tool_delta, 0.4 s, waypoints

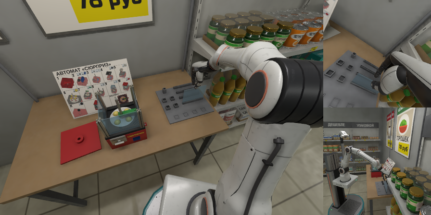R 209 564 660, -1 100 0, -25 -1 97, 3, tips 21 48 176, 22 84 178, 9 62 105, -14 57 94, -30 56 84. Base. Camera 722, 0 77 64, 100 0 0

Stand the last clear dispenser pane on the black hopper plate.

R488503536499499500499t500500500i500500500m500500499r500500500l500500500 B500500500
